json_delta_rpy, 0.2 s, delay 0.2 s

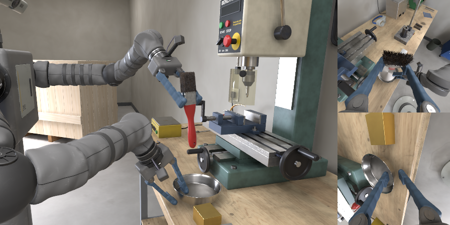R 543 -285 29, 54 11 -84, -82 -17 -55, 30. L 583 -252 305, 33 -67 -66, -90 -43 -2, 49. Camera 320 -916 418, 28 94 -21, 96 -29 1

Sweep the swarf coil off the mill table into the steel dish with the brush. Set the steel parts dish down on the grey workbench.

{"right": {"grip": 0.00}, "left": {"grip": 0.20}}
